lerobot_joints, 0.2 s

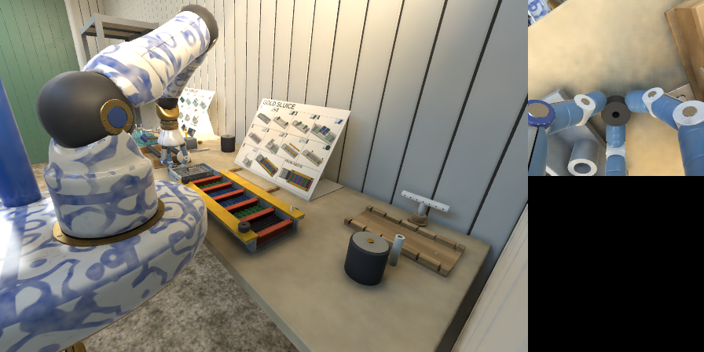R joints -29 59 47 92 -52 53 64, 316 446 17, 0 1 -100, 85 52 1, 20, tips 0 -18 146, 16 9 146, -15 9 146. Torso joints 580. Base. Camera 28 -426 348, 60 71 -38, 77 -63 4
{"j1.pos": -29.1, "j2.pos": 58.8, "j3.pos": 47.2, "j4.pos": 91.6, "j5.pos": -51.8, "j6.pos": 53.1, "j7.pos": 63.9, "grip.pos": 14, "thumb_x.pos": 0.0, "thumb_y.pos": -17.9, "thumb_z.pos": 145.5, "index_x.pos": 15.7, "index_y.pos": 8.6, "index_z.pos": 145.6, "middle_x.pos": -15.4, "middle_y.pos": 8.7, "middle_z.pos": 145.8, "t1.pos": 579.8, "forward.pos": 0.0, "left.pos": 0.0, "turn_left.pos": 0.0}

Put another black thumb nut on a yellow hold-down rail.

{"j1.pos": -28.6, "j2.pos": 58.2, "j3.pos": 47.8, "j4.pos": 91.7, "j5.pos": -51.4, "j6.pos": 53.7, "j7.pos": 62.7, "grip.pos": 3, "thumb_x.pos": 0.0, "thumb_y.pos": -7.2, "thumb_z.pos": 140.3, "index_x.pos": 1.0, "index_y.pos": 0.8, "index_z.pos": 137.2, "middle_x.pos": -0.5, "middle_y.pos": 0.5, "middle_z.pos": 137.4, "t1.pos": 579.9, "forward.pos": 0.0, "left.pos": -0.1, "turn_left.pos": 0.0}
